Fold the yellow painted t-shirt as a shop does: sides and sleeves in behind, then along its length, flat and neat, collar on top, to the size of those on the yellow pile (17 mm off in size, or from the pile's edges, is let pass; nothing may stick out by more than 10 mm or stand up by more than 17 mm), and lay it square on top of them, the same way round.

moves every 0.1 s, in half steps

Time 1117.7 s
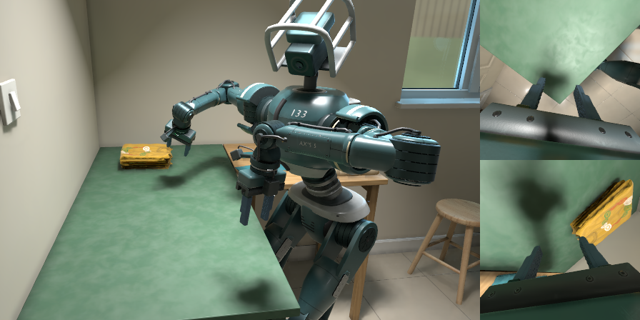C519 R442621632481583552410463525069e492569667 L512613467488599501580509559054e579556422

R495466479493500491500
R493468478491500490500
R495468479490500492500e481492493 Le500500500
R495468479492500493500e482488491
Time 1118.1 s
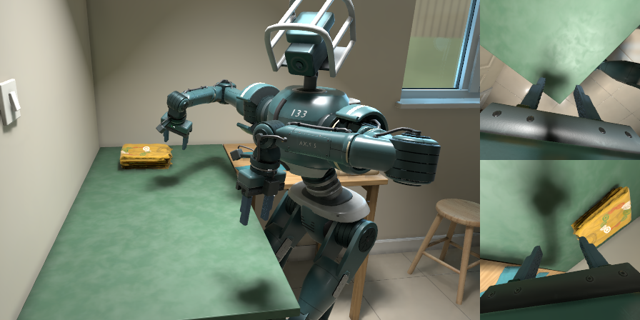C519 R441614627486587547408471528069e488569665 L512613467488599501580509559054e579556422

R495468479493500491500e478492490
R495468479493500491500e477494487
R496474483494500493500e486488492
R498482489495500496500e491488495
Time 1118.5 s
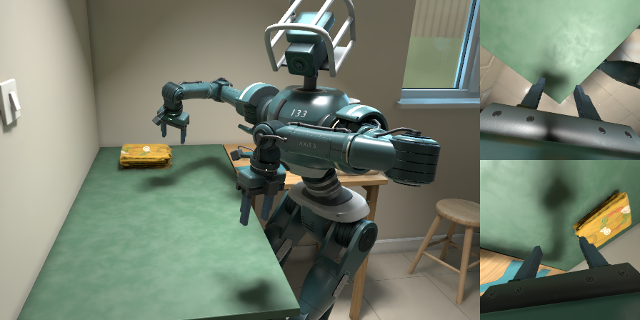C519 R440607623492590542407478529069e484567663 L512613467488599501580509559054e579556422

Re495494496
R498498499
hold
hold
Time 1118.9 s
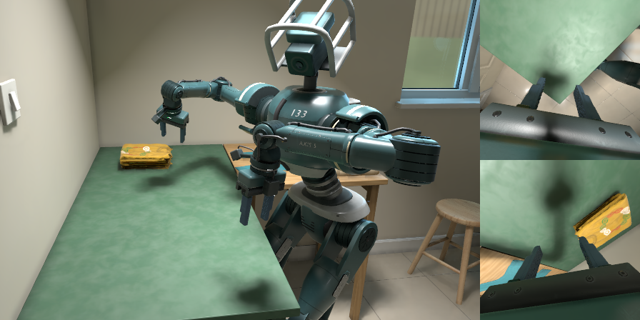C519 R440607623492590542407478529069e483566663 L512613467488599501580509559054e579556422

hold
hold
hold
hold
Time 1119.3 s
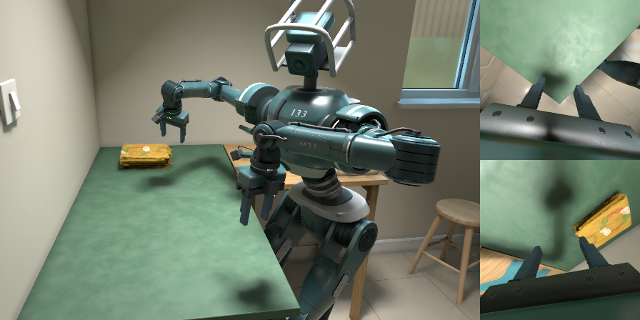C519 R440607623492590542407478529069e483566663 L512613467488599501580509559054e579556422

done
